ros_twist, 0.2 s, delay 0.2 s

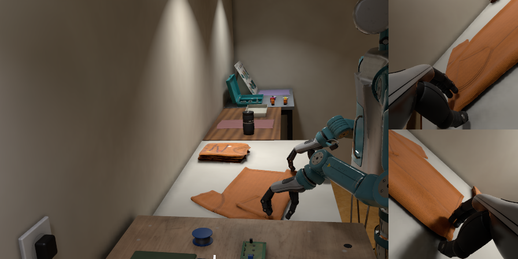R 325 -167 28, 18 -2 -98, 98 -13 18, 41, tips 15 19 124, 21 75 125, 4 74 125. L 377 209 27, 17 -3 -98, -98 13 -18, 40, tips 15 -19 124, 21 -74 125, 4 -74 125. Base. Camera 277 1377 609, 28 -93 -25, -96 -27 -7

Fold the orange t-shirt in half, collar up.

right_twist: {linear: {x: 0.029, y: -0.004, z: 0.059}, angular: {x: 0.07, y: 0.41, z: -0.02}}
right_gripper: {position: 0.041}
right_thumb: {thumb_x: 0.000, thumb_y: 0.000, thumb_z: 0.000}
right_index: {index_x: 0.000, index_y: 0.000, index_z: 0.000}
right_middle: {middle_x: 0.000, middle_y: 0.000, middle_z: 0.000}
left_twist: {linear: {x: 0.031, y: -0.001, z: 0.060}, angular: {x: 0.07, y: 0.40, z: 0.01}}
left_gripper: {position: 0.040}
left_thumb: {thumb_x: 0.000, thumb_y: 0.000, thumb_z: 0.000}
left_index: {index_x: 0.000, index_y: 0.000, index_z: 0.000}
left_middle: {middle_x: 0.000, middle_y: 0.000, middle_z: 0.000}
cmd_vel: {linear: {x: 0.000, y: 0.000}, angular: {z: 0.00}}
